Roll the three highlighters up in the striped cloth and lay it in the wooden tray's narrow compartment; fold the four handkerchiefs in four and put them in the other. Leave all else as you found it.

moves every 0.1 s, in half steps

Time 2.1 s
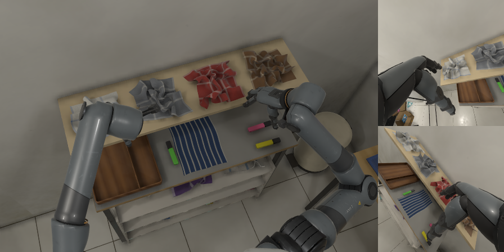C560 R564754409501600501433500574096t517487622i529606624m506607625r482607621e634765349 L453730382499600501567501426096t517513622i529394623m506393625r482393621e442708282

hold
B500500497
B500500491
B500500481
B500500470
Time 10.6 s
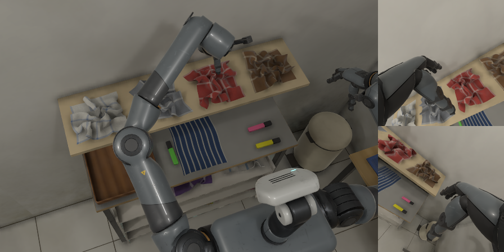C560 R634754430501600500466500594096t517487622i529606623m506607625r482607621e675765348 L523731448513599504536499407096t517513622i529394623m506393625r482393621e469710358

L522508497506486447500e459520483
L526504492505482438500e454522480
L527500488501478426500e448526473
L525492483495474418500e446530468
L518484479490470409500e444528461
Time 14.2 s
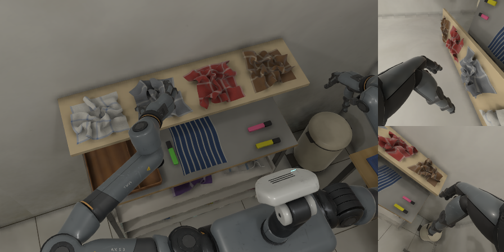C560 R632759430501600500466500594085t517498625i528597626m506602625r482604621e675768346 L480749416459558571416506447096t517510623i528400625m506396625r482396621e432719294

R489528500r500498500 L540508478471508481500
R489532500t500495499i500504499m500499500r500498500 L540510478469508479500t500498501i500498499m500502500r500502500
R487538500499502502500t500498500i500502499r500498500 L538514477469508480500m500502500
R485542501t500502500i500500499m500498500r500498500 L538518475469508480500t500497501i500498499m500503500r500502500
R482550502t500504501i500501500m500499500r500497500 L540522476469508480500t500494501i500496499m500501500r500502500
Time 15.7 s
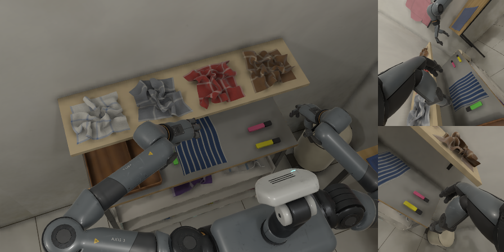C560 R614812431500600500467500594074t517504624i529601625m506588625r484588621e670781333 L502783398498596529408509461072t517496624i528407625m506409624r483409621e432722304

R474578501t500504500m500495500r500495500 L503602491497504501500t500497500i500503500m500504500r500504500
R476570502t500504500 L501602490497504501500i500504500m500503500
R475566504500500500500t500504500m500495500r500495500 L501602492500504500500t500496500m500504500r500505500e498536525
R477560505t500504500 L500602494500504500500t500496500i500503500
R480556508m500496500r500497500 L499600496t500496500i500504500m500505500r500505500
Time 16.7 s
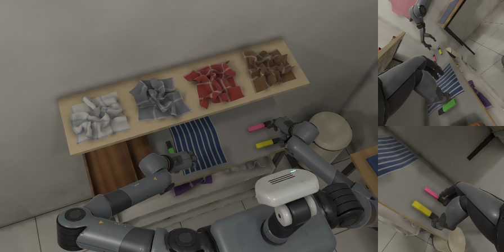C560 R601846438500600500466500594058t517514624i528599626m506577625r485578621e658796340 L503837396500596527406510467049t517486624i527419625m506422625r485422621e431748317

R464548555502498501500t500503500m500497500r500497500 L486584533t500496500i500505500m500504500r500504500
R473534548t499503500r500498500 L485564531503498497500t499496500i500505500m500503500
R481518536500498500500t499503500 L489542526503498497500t500498500i500503500m500501500
R491506518t500503500r500499500 L493518513t501485497i499509498m500505499e511486534
Rt501506499i500499500m500497499r499507500 L497502503t500497500i500503500m500501500e505486517
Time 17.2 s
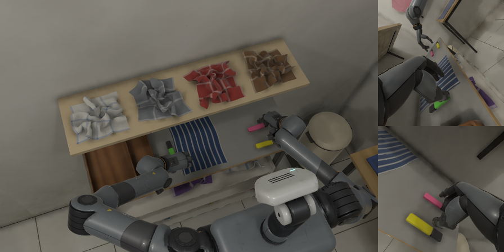C560 R594854450500600499465501594052t517518624i528599626m506574625r485575621e650800351 L500853403504596529407514467037t517479623i526426625m506426624r485425621e435752328

Rt502518496i499491502m500494498 Lt500501500i500500499e501498503
Rt500501500i500500499m500501500r500498500 Li500497501m500498501
R500500500t499496501i500498498m500503501r500495500 Li500498500
Ri500499497 Lm500499500
Rr500498500
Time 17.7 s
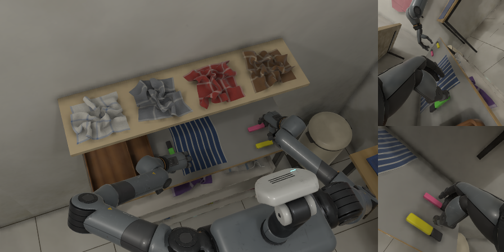C560 R594854450500600500465500594045t517521624i528591626m506574625r485575621e650800350 L500853403504596529407514467037t517480623i526426625m506426625r485425621e435751328

Ri500495499 L502500501
Ri499491500
Ri499488500
Ri499489500
Rt501508498i500498499m500497499
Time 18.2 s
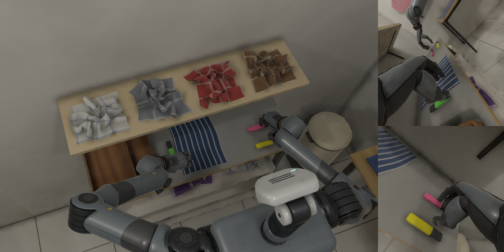C560 R594854450500600500465500594040t517520624i526579625m506574625r485574621e650800350 L500853403504596529407514467038t517480623i526426625m506426625r485425621e435752328

Rt500499500i500498500m500500499 Le497508490
Rt500502500i500498500m500499500 L501500498e496532475
Rt500496501i500496501m500501501 Le494546462
Ri500497500 L501500498501500498500e498552459
Rm500501500 L503500499e502556458
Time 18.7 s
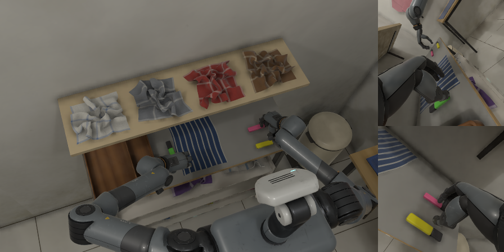C560 R594854449500600500465500594037t517521624i526575625m506574625r485574621e650800350 L500853403504596529407514467038t517480623i526426625m506426625r485425621e435760321

L503500499500502500500e508558460
R500500500t500499500 Le511558462
L502500501e516560461
Le520562461
L503500499501500498500e527564461
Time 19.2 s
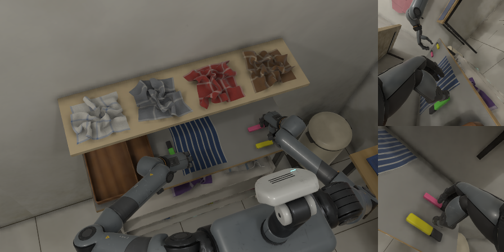C560 R594854450500600500465500594038t517520624i526574625m506574625r485574621e650800350 L500853403504596529407514467038t517480623i526426625m506426625r485425621e438776310

L503500499e534564463
L504500499e542566466
L504500501500500500500e547568468
L502500501e555568471
Le560562475
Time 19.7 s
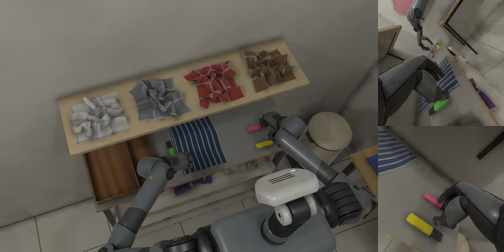C560 R594854450500600500465500594038t517520624i526574625m506574625r485574621e650800350 L500852403504596529407514467038t517480623i526426625m506426625r485425621e450795301

Le541538485
hold
hold
R494504511 L500500500
R490508522
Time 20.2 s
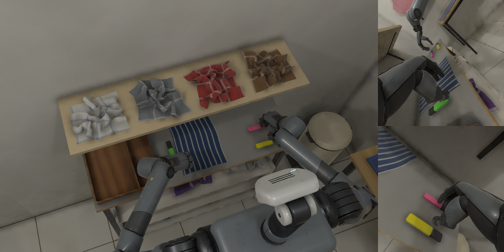C560 R594854450500600500465500594038t517520624i526574625m506574625r485574621e650800351 L500853403504596529407514467038t517480623i526426625m506426625r485425621e455799299

R486514533
R484520539
R484528539
R487534531
R491532520
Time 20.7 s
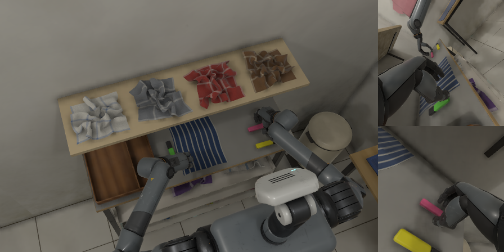C560 R590861460500600499465501594038t517520624i526574625m506574625r485574621e642802360 L500853403504596529407514467038t517480623i526426625m506426625r485425621e455799298

R497526509
R499514504
hold
hold
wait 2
R500502500
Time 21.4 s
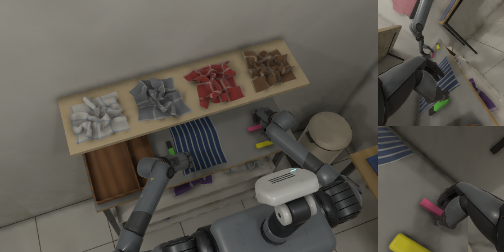C560 R590864461500600500465500594038t517520624i526574625m506574625r485574621e640802361 L500853403504596529407514467038t517480623i526426625m506426625r485425621e455799299

hold
R500502500
R500502500
hold
R500502500
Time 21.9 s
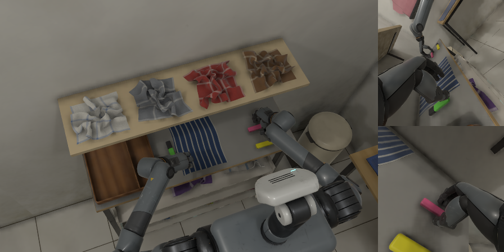C560 R590865461500600500465500594038t517520624i526574625m506574625r485574621e640803361 L500853403504596529407514467038t517480623i526426625m506426625r485425621e455799299

R501504498
R501504498
R500504500
hold
hold
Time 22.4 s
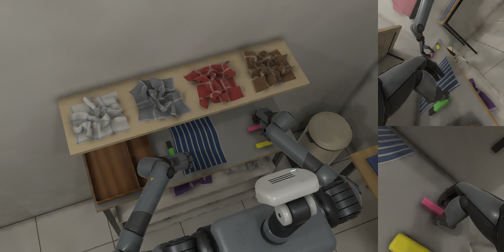C560 R590866461500600500465500594038t517519624i526574625m506574625r485574621e640803361 L500853403504596529407514467038t517480623i526426625m506426625r485425621e455799299

hold
Rt500503500i500499500m500499500r500498500
Rt500507499i500497500m500498500
R501502498t501511498i500495499m500497499
Rt501511498i500494499m500497499
R500502500t500496500i500500501m500499500
R500502500i500502501m500501501
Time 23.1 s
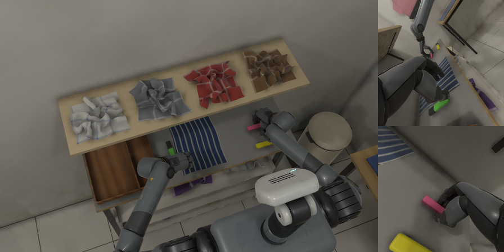C560 R590866461500600500465500594027t517527623i526569624m506571624r485572621e640803360 L500853403504596529407514467038t517480623i526426625m506426625r485425621e455799299

Rt499494502i500502501m500499501r500498500
Rt500498501
Ri500499500m500499500r500497500
Rt500505499i500496499m500498499
Rt501509498i499494499m500497499
R500502500t501512498i499493499
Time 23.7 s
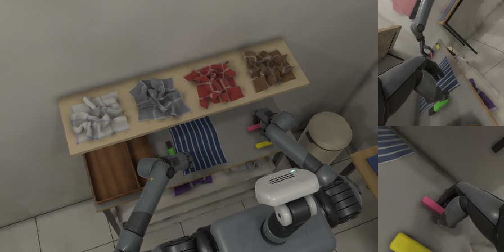C560 R590866461500600500465500594027t517525623i525567624m506569624r485569621e640803360 L500853403504596529407514467038t517480623i526426625m506426625r485425621e455799299

Rm500498500r500498500
Ri500496499m500498500r501493500
Rt500506499i500495499m500498500
R500502500m500497500r500498499
Rt501508498i500494499r500498499
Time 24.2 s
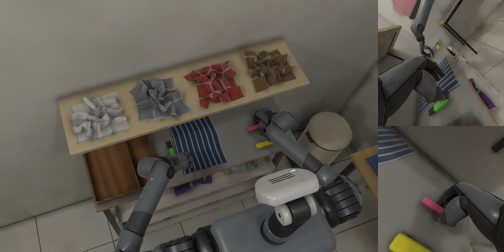C560 R590866461500600500465500594019t517529623i525565624m506566624r486566621e640803360 L500853403504596529407514467038t517480623i526426625m506426625r485425621e455799299

hold
Rr500499500
Ri500494499
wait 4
R501494498 L496504511496500501500
R499484497 L491510525493500502500
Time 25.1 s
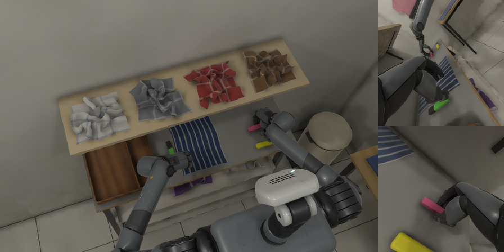C560 R590865461500600500465500594019t517529623i525564625m506566624r486566621e640803360 L499853404504596527407513466038t517480623i526426625m506426625r485425621e455799300

R496476501 L487516538489502502500
R490472499 L484520545487502502500
R483476494 L482520551484500503500
R472484490 L482518551484500503500
R460492486 L483516547484500503500
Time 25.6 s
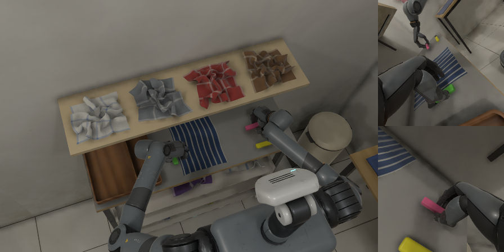C560 R585860459500600500465500594019t517529623i525564625m506566624r486566621e640803360 L495859417502599513406506466038t517480623i526426625m506426625r485425621e458798318

R450492485 L485514541484500503500
R447494483 L487512536487500502500
R445496481 L489510532489500502500
R445496481 L491508526491500501500
R445496481 L493506521493500502500
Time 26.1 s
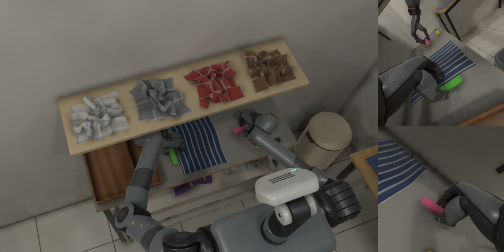C560 R570858454500600500466500594019t517529623i525564625m506566624r486566621e633806360 L491862425501600502406501466038t517480623i526426625m506426625r485425621e463793333

R447498481 L495506513
R447498481 L497506509497500501500
R445498481500502500500 L497508508
R448498484 L498506506
R459500485 L499506504
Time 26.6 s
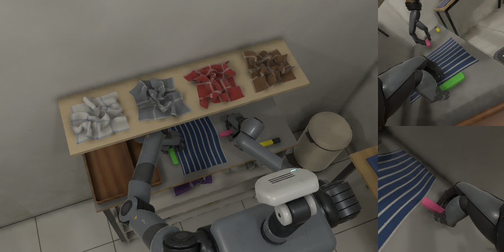C560 R556858450500600500467500594019t517529623i525564625m506566624r486566621e625809360 L491864427500600500406500466038t517480623i526426625m506426625r485425621e466792338

R470500489
R485500495
R496500499 L500500500
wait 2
L498502499t500499500i500501500m500501500r500502500
L496504499t500495500i500502500r500503500
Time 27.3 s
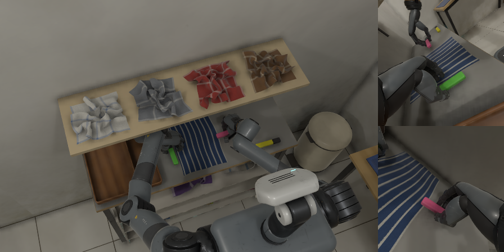C560 R553858449500600500466500594019t517529623i525564625m506566624r486566621e622810360 L491865428500600500406500466038t517480623i526426625m506426625r485426621e466792339

L496504499t500498500m500502500r500502500
L498502499t500493499i500504500m500503500r500501500
L498502499t501483496i499510498m500506499
Lt500501500i500501500m500501500
Li500497500m500499500
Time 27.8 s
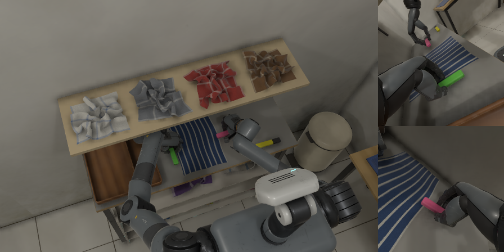C560 R553858449500600500466500594019t517529623i525564625m506566624r486566621e622810360 L490866427500600500406500466020t517469622i525433624m506431624r485428621e466792339

Lt499511502i500495501
Lt499505501
hold
L501500498
L501502498i500501500
L500502500
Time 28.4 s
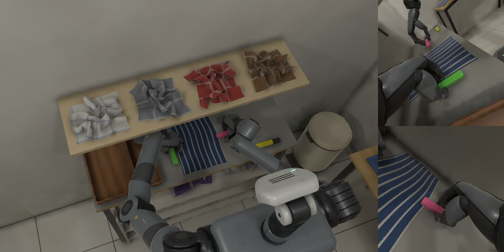C560 R553858449500600500466500594019t517529623i525564625m506566624r486566621e622810360 L490866427500600500406500466034t516479624i526428625m506429624r485428621e466792338

hold
Ri500493497 L500500500
L500502500
hold
hold
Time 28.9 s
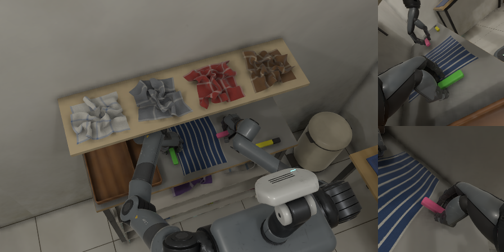C560 R553858449500600500466500594019t517529623i525564624m506566624r486566621e622810360 L490866427500600500406500466033t516479624i526429625m506429624r485428621e466792339

L500502500
hold
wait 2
Lt500498500i500501500m500501500r500502500
Lt500496500i500503500m500502500r500503500
L500500500500498500500i500502500m500501500r500503500
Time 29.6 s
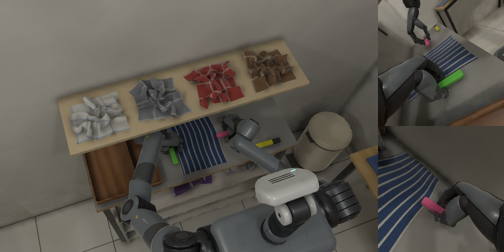C560 R553858449500600500466500594019t517529623i525564624m506566624r486566621e622810360 L490866427500600500406500465030t516476624i526430625m506430624r485430621e467792339

L500502500t501493498i500504499m500502499r500504500
Lt500497500i500503500m500504500
Lt500497500i500502500m500501500
Lt500501501m500500501
Li500501500m500500501
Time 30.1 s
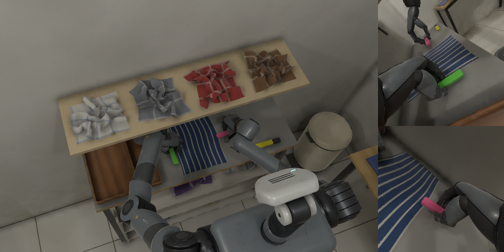C560 R553858449500600500466500594019t517529623i525564624m506566624r486566621e622810360 L490867427500600500406500465023t517472624i525433625m506432625r486433621e467792339

Lt500496499i500503500m500502500
Lt501491498i500506499m500504499
Lr500503500
Lr501506500
Lt501492498i500505498m500502499
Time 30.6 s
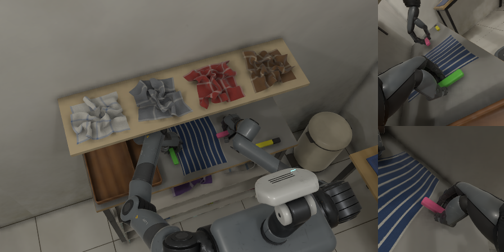C560 R553858449500600500466500594019t517529623i525564624m506566624r486566621e622810360 L490867427500600500406500465019t517470623i525435625m506434624r486436621e467792339

Li500506498m500502499r500502499
Lt500490497m500503499r500502499
Lm500502500
Lt500491498r500501500
hold
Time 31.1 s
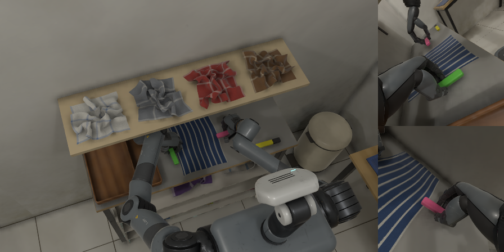C560 R553858449500600500466500594019t517529623i525564624m506566624r486566621e622810360 L490867427500600500406500465019t517470623i525435624m506435624r486436621e467792339

hold
Ri500494499m500498499
hold
hold
hold
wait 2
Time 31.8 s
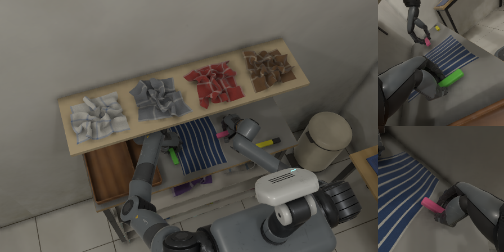C560 R553858449500600500466500594019t517529623i525564624m506565624r486566621e622810360 L490867427500600500406500465019t517470623i525435624m506435624r486435621e467792339

R496498499 L501488498501500498500
R491500497 L502476494501500496500
R481500493 L500466487502494494500
R472498488 L500464477503488491500
R470498487 L498474470505482491500
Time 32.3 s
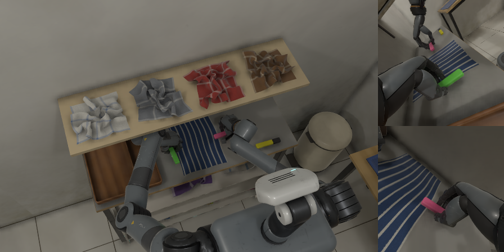C560 R549858447500600500467500594019t517529623i525564624m506565624r486566621e620810360 L490860425504600502408505460019t517470623i525435624m506435624r486435621e462794332

R474498491 L499486466505474491500
R477498492 L501492466503470491500
R475500491 L502494469505470493500
R474502491 L502496471505470493500
R470502489 L497496471505470493500
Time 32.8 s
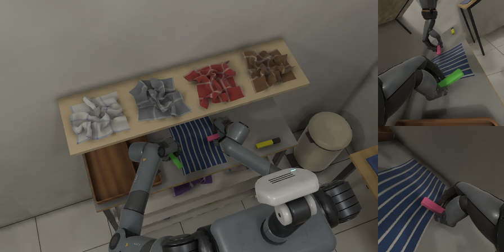C560 R542858445500600500467500594019t517529623i525564624m506565624r486566621e616811360 L490857416510599509423513438019t517470623i525435624m506435624r486435621e458799313

R462502487e481500506 L498496476505470493500
R459502485 L496496482504470495500
R457502485 L495496485504470495500
R457504485 L494494487506470496500
R460504486 L493494489506470496500
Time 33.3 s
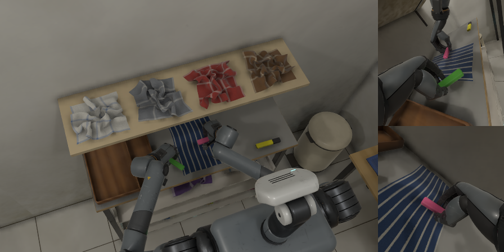C560 R531859441500600500467500594019t517529623i525564624m506565624r486566621e609811361 L489856412511598517445520419019t517470623i525435624m506435624r486435621e461804298

R462502487e485496514 L493494489506470496500
R466504488e495490521 L494494492507468498500
R472504490e492492516 L494496492507468498500
R477506492e490496509 L494494492507470498500
R479506493e492496510 L494494492507470498500
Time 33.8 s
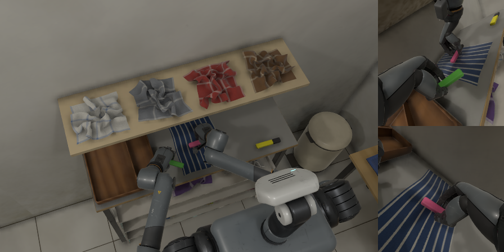C560 R522861438500600500467500594019t517529623i525564624m506565624r486566621e605810364 L487854409508596526472527408019t517470623i525435624m506435624r486435621e473810288

R483510494e496494511 L494494494507470498500
R489514494e499494510 L494496494506472500500
R494518498e498496506 L495496496504482499500
R496522499
R496516499 L500500500500498500500
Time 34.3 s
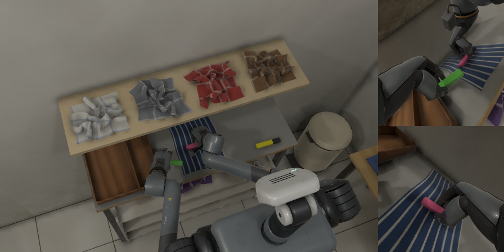C560 R519865437500600500467500594019t517529623i525564624m506565624r486566621e604809366 L485852408503595531491532406019t517470623i525435624m506435624r486435621e487814283

hold
hold
hold
Lt500491497i500505499r500503499
hold
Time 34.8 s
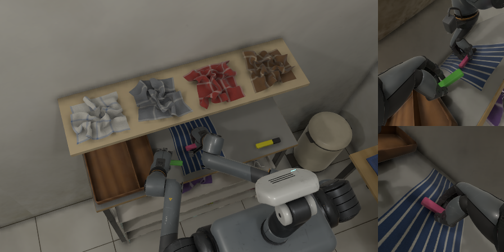C560 R519866437500600500467500594019t517529623i525564624m506565624r486566621e604809366 L485853408503595531491531405019t517470623i525435624m506435624r486435621e487814283

hold
R500500500
R500502500t501507499i500495499m500499500r499500500
Rt500502500i500498500
Rt500499500i500501500m500501500
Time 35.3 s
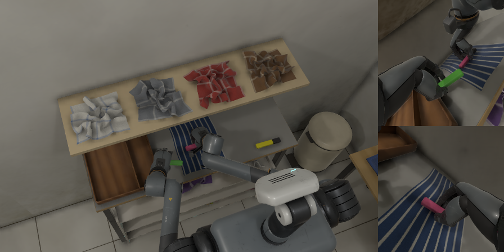C560 R519866437500600500467500594020t517529623i525564625m506566624r486566621e603809366 L485853408503595531491531405019t517470623i525435624m506435624r486436621e487814283

Rt500499500i500501500m500501500r500501500
Rt500498500i500502500m500502500r500502500
Rt500498500i500502500m500503500r500503500
Ri500502500m500502500
Ri500503500r500503500
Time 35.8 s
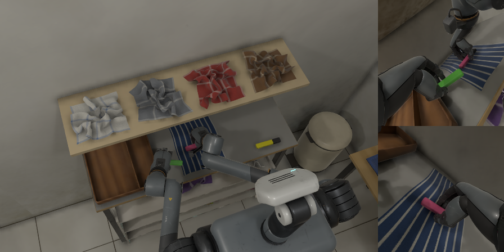C560 R519866437500600500467500594026t517526623i525567625m506569624r485569621e603809366 L485853408503595531491531405019t517470623i525435624m506435624r486436621e487814283

Rt500498500m500501500
Rr500501500
Rt500497500i500502500m500502500r500501500
Rt500497500i500502500m500502500r500501500
Ri500502500
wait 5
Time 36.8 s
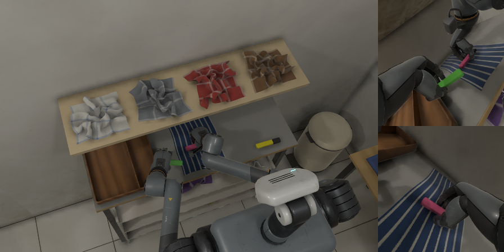C560 R519866437500600500467500594033t517522623i526571625m506571624r485571621e603809366 L485853408503595531491531405019t517470623i525435624m506435624r486436621e487814283

R500484500t500499500i500501500m500502500r500502500
R504470501t500497500i500503500m500503500r500503500
R520466503
R538468507 Lt499492498
R555478511
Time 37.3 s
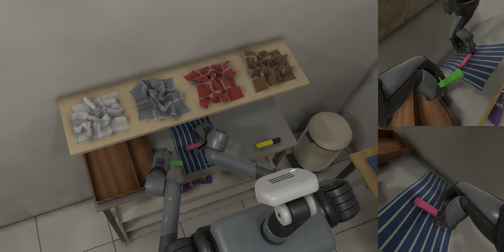C560 R525858438500600500467500594038t517519623i526574625m506574624r485574621e608809366 L485853408503595531491531405019t517470623i525435624m506435624r486436621e487814283

R567488513
R573498509
R574500507
R573500504e560494487
R573500504501502498500e560492487
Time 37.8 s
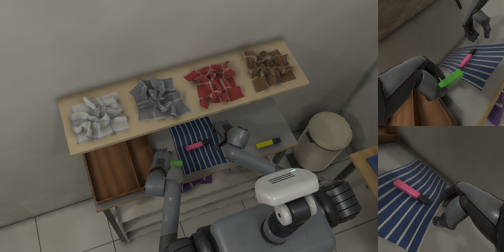C560 R545858440500600500467500594038t517519623i526574625m506574624r485574621e623808363 L485853408503595531491531405019t517471623i525436624m506435624r486436621e487814283

R576502501
R574502501500502500500
R573502498
R575502499
R575502499500502500500
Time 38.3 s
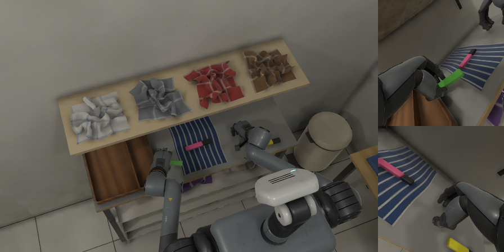C560 R565858440500600500468500595038t517519623i526574625m506574624r485574621e638805356 L485853408503595531491531405019t517471623i525436624m506435624r486436621e487814283

R575502499
R573502498500502500500
R575502497
R575502497498502499500e547470481
R573506498e544470484
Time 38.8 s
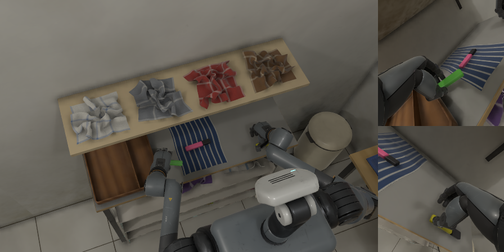C560 R586858440500600500469500595038t517519623i526574625m506574624r485574621e651799350 L485852408503595531491531405019t517471623i525436624m506435624r486436621e487814283

R570514501500502500500e535476480
R563522501e526482481
R542528500
R519532500
R506522500
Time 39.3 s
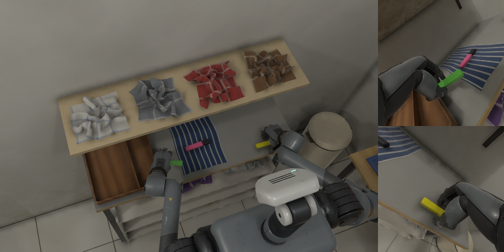C560 R597865440500600500470500595038t517519623i526574625m506574624r485574621e657796346 L485853408503595531491531405019t517471623i525436624m506435624r486436621e487814283

hold
hold
hold
Rt500501500i500499500m500499500r500499500 L511500504500496500500t501491498
Rt500502500i500498500m500498500r500498500 L523502508502492501500
R500502500t500504500m500499500 L536506513502488501500e552508510
